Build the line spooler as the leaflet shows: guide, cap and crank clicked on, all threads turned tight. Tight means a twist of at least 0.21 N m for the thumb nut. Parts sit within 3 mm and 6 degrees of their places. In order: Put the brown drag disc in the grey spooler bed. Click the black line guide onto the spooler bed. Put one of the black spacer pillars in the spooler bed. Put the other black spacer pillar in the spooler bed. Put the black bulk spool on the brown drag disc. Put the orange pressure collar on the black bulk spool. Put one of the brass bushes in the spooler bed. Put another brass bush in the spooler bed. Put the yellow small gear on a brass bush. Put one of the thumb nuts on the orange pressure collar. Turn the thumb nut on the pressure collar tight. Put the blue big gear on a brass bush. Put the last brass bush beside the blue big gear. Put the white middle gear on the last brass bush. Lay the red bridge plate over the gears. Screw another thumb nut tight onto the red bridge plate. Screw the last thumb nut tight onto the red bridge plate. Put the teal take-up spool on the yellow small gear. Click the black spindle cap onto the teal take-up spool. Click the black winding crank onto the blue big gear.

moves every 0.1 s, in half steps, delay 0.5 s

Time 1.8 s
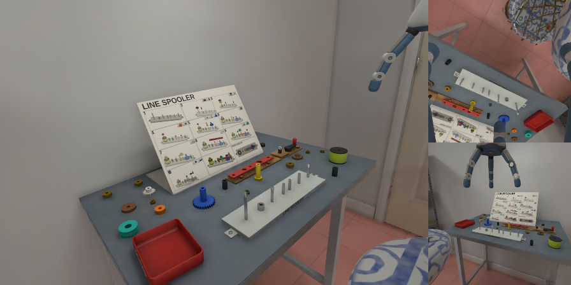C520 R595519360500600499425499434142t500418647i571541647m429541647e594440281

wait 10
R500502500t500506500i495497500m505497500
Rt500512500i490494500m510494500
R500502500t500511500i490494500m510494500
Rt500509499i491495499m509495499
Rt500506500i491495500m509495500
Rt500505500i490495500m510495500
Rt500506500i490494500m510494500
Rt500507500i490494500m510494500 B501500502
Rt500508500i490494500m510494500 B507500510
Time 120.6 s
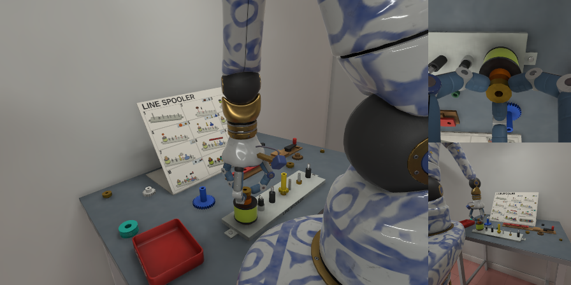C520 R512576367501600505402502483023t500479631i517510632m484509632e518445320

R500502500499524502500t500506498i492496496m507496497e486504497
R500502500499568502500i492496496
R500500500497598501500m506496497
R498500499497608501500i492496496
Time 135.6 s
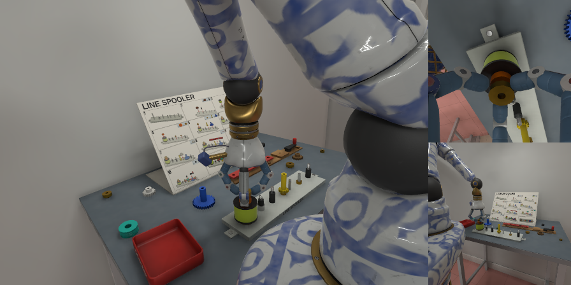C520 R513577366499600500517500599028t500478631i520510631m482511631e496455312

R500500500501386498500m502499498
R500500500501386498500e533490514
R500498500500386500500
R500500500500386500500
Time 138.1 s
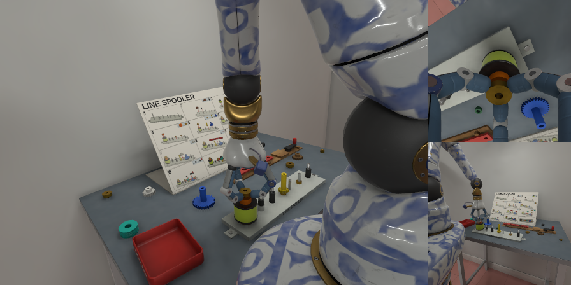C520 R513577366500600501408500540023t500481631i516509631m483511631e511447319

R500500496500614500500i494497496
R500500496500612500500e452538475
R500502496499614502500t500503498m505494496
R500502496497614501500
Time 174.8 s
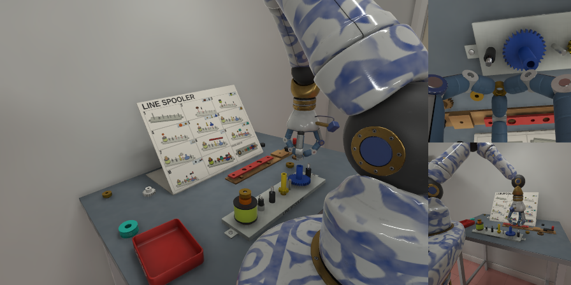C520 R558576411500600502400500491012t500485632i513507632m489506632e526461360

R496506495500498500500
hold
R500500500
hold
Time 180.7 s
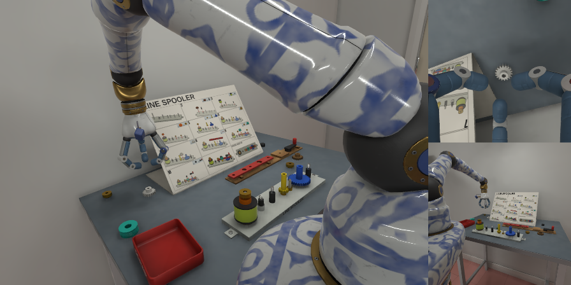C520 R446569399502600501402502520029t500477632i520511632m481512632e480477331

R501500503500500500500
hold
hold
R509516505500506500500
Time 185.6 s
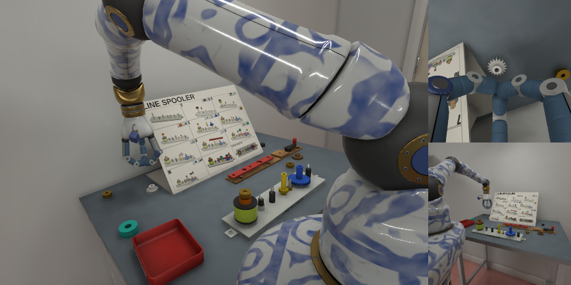C520 R445571405500600501404500529001t500490634i503503632m490506633e479481335

R497534510512512486500
R497534510512512486500
R496532511511510488500
R496532511
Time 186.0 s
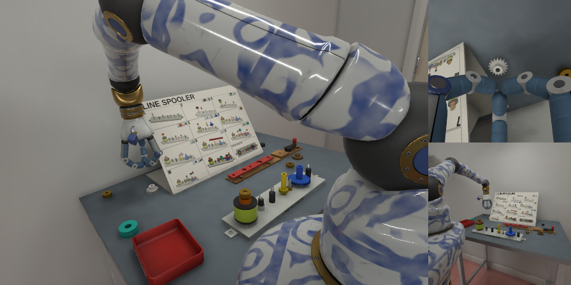C520 R445572405503600504405502532011t500486633i511507632m488507633e478482335

R497532510
R499532511
R498526508
R498514503
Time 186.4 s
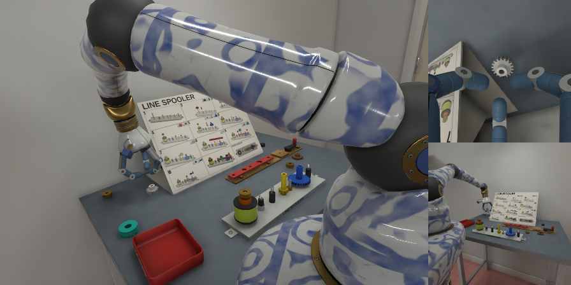C520 R444579408514598511409509540027t500478633i519511633m481511633e473490333

R499502502
hold
R500500500
R500502500
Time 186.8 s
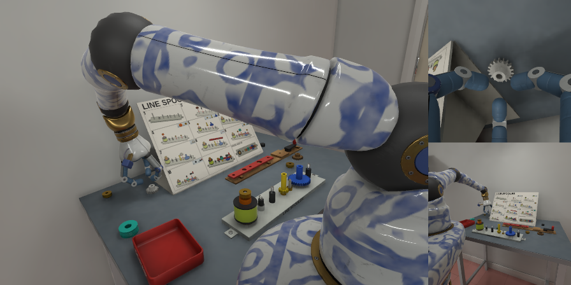C520 R444585410516598513409509541028t500478633i519511633m481511633e472496335

R502510501
R502518504
R502520504
R502518504
R503516502
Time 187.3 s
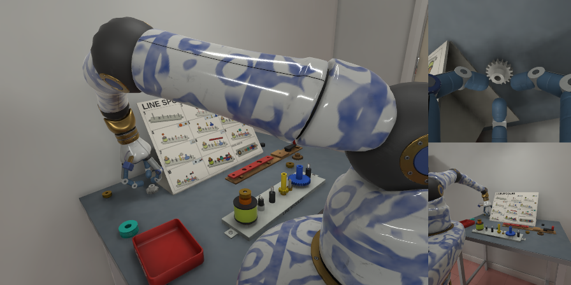C520 R444587411516598513409509541028t500478633i519511633m481511633e472498336

R503514502
R502510501
R500506500
R500504500
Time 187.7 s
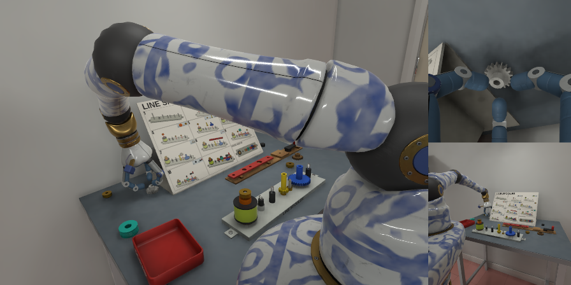C520 R444590411516598513409509541028t500478633i519511633m481511633e471499337

hold
hold
R502498501t500502500i499499500m501499500
Rt500502499m502499499
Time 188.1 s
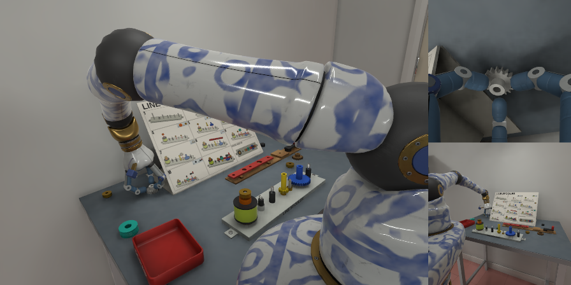C520 R444593411516598513409509541028t500478633i519511633m481511633e471501337

R500498500t500503498i497498498m503498498
R499500497
R496500495499502502500t500501501i499499501m501500501
R494500494497502505500t500500501i499500500m501500500
R492500493495500509500t500501500i499499500m502499500
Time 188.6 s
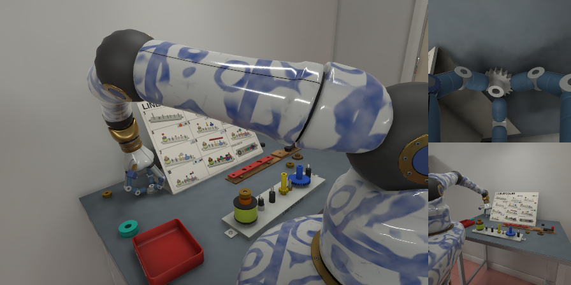C520 R444594412516598513409509541027t500478633i519511632m481511633e471501337

R491500492492498509500i499500500m501499500e502496504
R489502491490500510500t500500501i500500501m500500501e506496510
R487504490489500512500t500500501e508494514
R489502491489500515500
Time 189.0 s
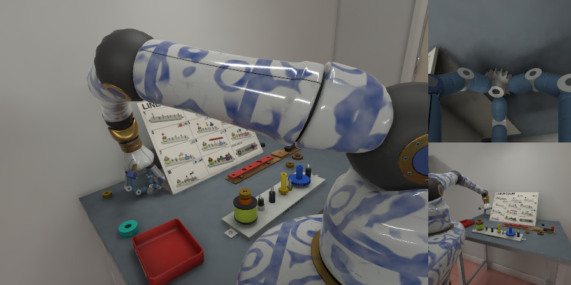C520 R444594411516598513410509542021t500481632i516509631m484509631e471501337

R488502489490500513500m499500500
R489500491493500508500
R491500492495500504500
R494500494
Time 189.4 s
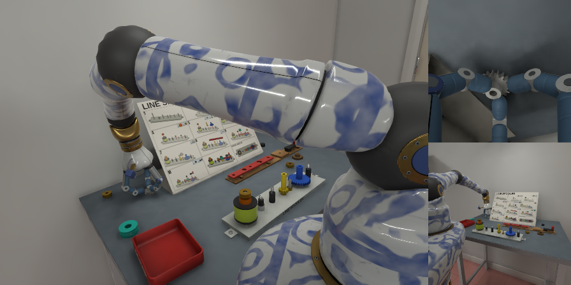C520 R442594409509599508409505541020t500481632i516509632m484509632e472500338

R498500496m501500500
R498500499
hold
R500500500
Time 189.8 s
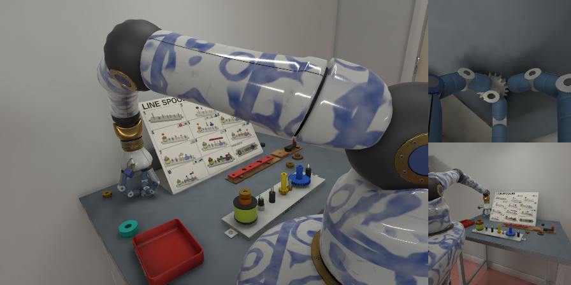C520 R439594407501600501409500541021t500481633i516509633m483509633e474498341

Rt500500499
Rt500497499i502501500m498501500
R500498500m497501500
R500498500500498500500t500498500i502501500
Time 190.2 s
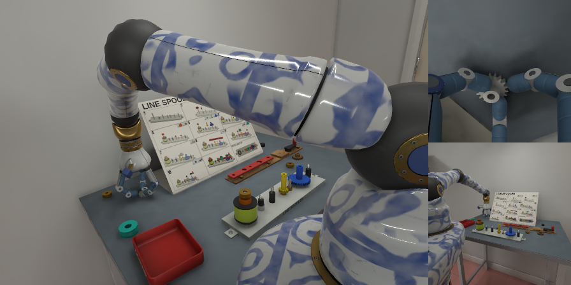C520 R438595406500600500409500541021t500481633i516509633m483509633e474498341

R504498505500488500500m499501500
R508498507500478500500
R509498508500474500500
R508500507500474500500
R506500506500482500500
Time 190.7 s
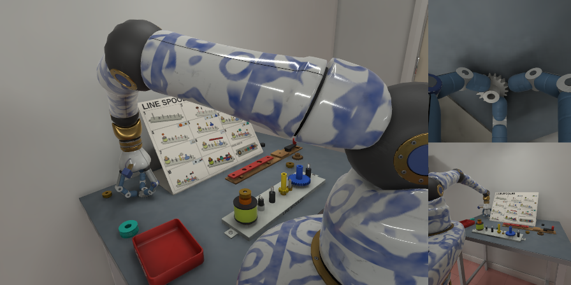C520 R438594406500600500409500541024t500479632i517510633m483510633e474498341

hold
hold
hold
R500502500t500501500i499499499m501499499
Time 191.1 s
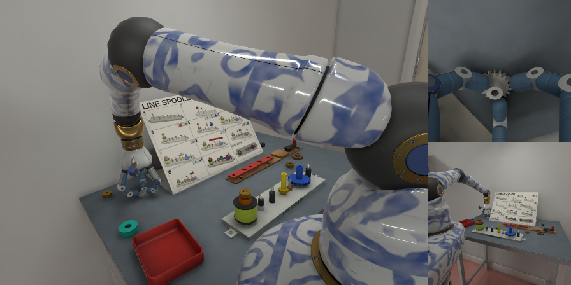C520 R439594407500600500404500529026t500479632i518510633m482511633e475497342

R498504499t500503499i496498498m504497498
Rt500502500i498499500m502499500
Rt500504501i496498501m504498501
Rt500504501m503498501
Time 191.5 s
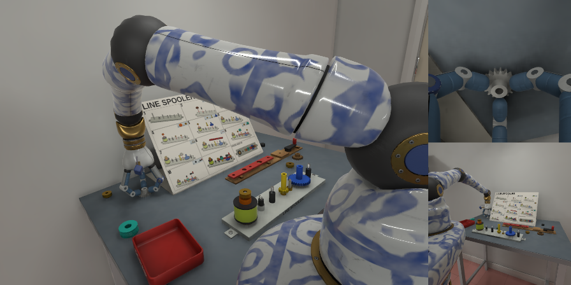C520 R440594408500600500402500521026t500479632i518510633m482511633e475496343

Ri496498500m504498500
Rt500498500i496497500m504497500
Rt500500499i499499499m501499499
Rt500503498i496498497m504498497
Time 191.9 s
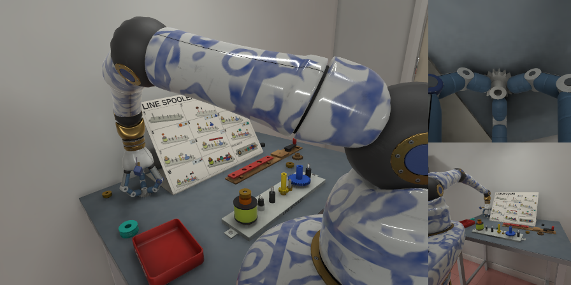C520 R440595408500600500402500521021t500481632i516509632m484509632e475497343

Rt500507496i493497495m507497495
Rt500507496i492496494m508496494
Rm508495495
hold
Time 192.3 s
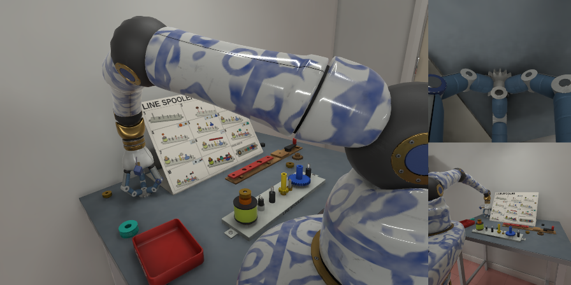C520 R440595408500600500402500521015t500482633i513507633m487507633e475497343

hold
R502476501
R503450499
R506422494
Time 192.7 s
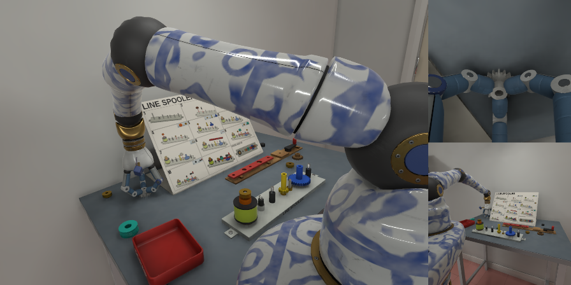C520 R440595408500600500402500521013t500485631i512507632m488507632e475497343

R512406486500496500500e515442474
R527400476500492500500e519428462
R540410463500490500500e526422455
R561438454498490499500
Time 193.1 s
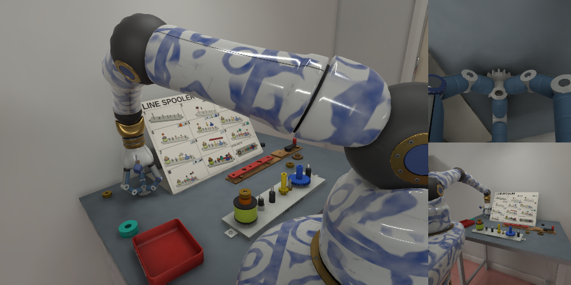C520 R440592408500600500402500521013t500485631i512507631m488507632e475496343

R579468453498490499500
R597488467499490497500
R606496484499490497500
R610500496499490497500e540458498
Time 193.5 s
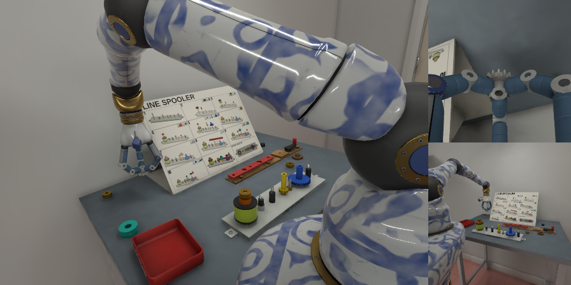C520 R444573404499600501402499517013t500485631i512507631m488507632e479483337

R613500499499490497500e540464502
R613502499499490497500e544466507
R612502501499490497500e547468510
R612500501499490497500e546472512
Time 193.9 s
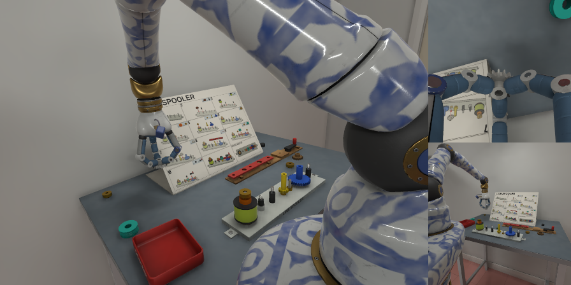C520 R461566396499600501401499510012t500485631i512507631m488507632e487467329

R613500499498490499500e546474512
R611500498498490499500
R612500501501490498500
R612500501501490498500
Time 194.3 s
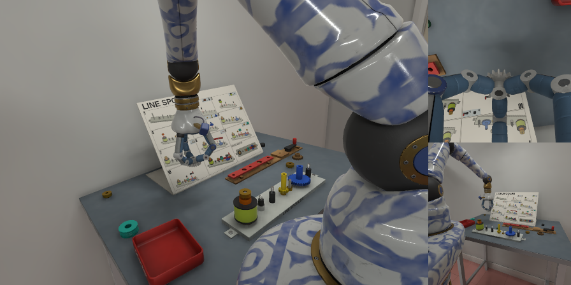C520 R484567396499600501400499503012t500485631i512507631m488507632e497458329

R610500500499490497500
R610502500499490497500
R607508501501490498500e534496526
R600524501501490498500t500505498m507494495
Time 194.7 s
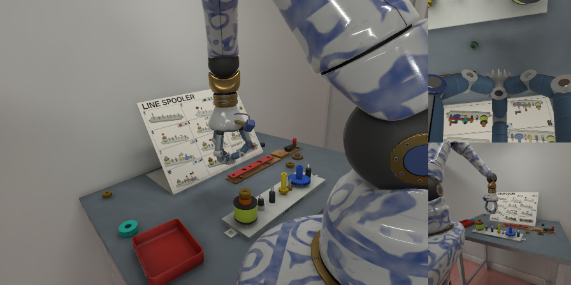C520 R508567395499600500400499495012t500485631i512507631m488507632e507453332

R585542500499490497500
R556550499501492498500
R528548500500496500500
R509528500500498500500
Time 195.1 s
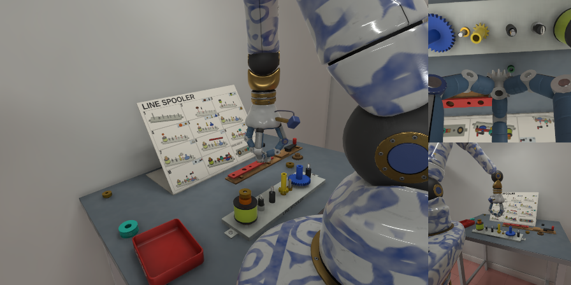C520 R531567395499600500401499488012t500485631i512507631m488507632e518449336

R502510501
hold
hold
R498500499
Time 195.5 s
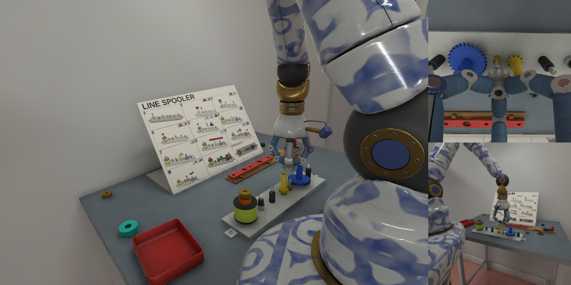C520 R546576395499600500402499481013t500484632i512507631m488506632e523451345

R498504499501500498500
R499508502501498498500
R499512502501496498500
R499512502
R498510499501498498500
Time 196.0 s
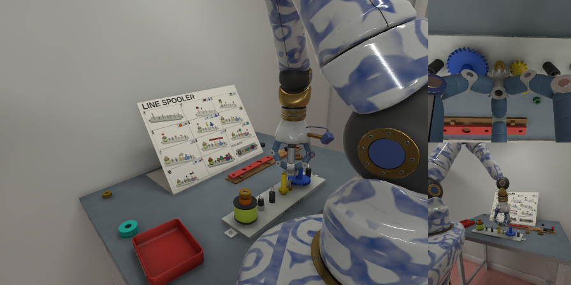C520 R547578395499600500402499481013t500484632i512507631m488506632e523453348

R499510502
R499510502t500506496i493495495m507495495
R500508500
R500506500
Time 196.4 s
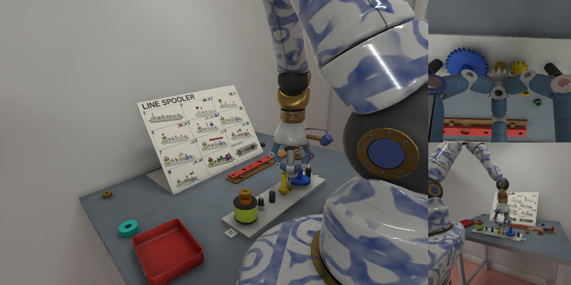C520 R546580395500600501402501479013t500484632i512507631m488506632e523453349

R500504500
R500504500
R500504500
R500508500
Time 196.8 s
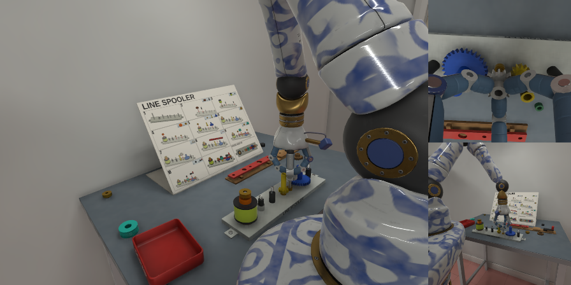C520 R546582396501600501402501478013t500484632i512507631m488506632e523455351

R500510500
R500512500
R500510500
R500508500
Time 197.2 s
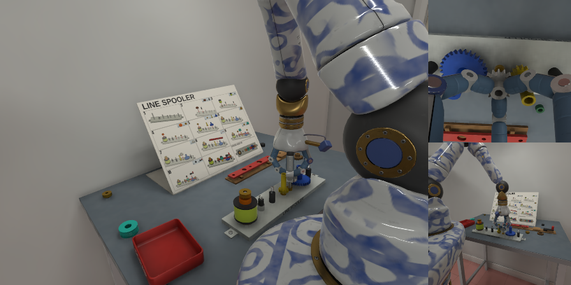C520 R546583395501600501402501478012t500485632i512506631m488506632e523455352

R500508500
R500506500
R500504500
R500504500
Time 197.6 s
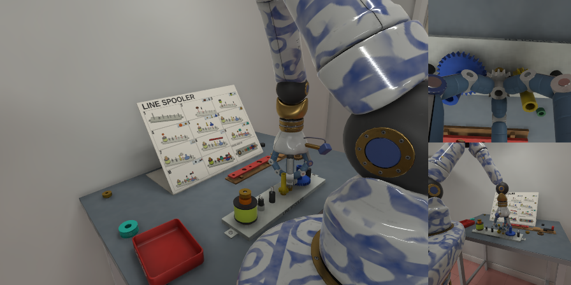C520 R546585395501600501402501478012t500485632i512506631m488506632e523456353

R500504500
R499506502
R500508500
R500506500
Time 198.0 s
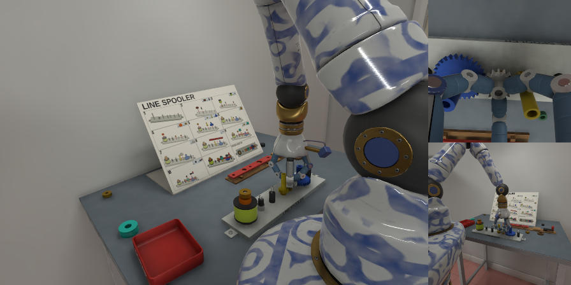C520 R546587395501600501402501478012t500485632i512506631m488506632e523457355

R500504500
hold
hold
hold
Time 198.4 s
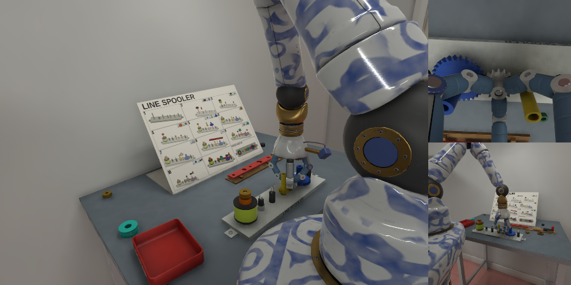C520 R546588395501600501402501478012t500485632i513506631m488506632e523458355

Rt500503499i496498498m503497498
R500498500t500499500i499500500m501500500
Ri501500500m499500500
R500496500t500499500i502501500m499501500
